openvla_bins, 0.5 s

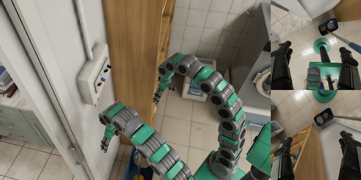R 175 29 1382, 0 64 77, -68 56 -47, 126, tips 0 -75 146, 12 74 147, -12 74 147. L -116 270 1182, 0 64 77, 68 -56 47, 126, tips 0 75 145, 12 -74 147, -12 -74 147. Camera 2242, 0 -64 -77

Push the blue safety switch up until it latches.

106 118 108 123 110 162 255 128 128 128 128 128 128 128 128 128 128 128 128 128 128 128 255 128 128 128 128 128 128 128 128 128
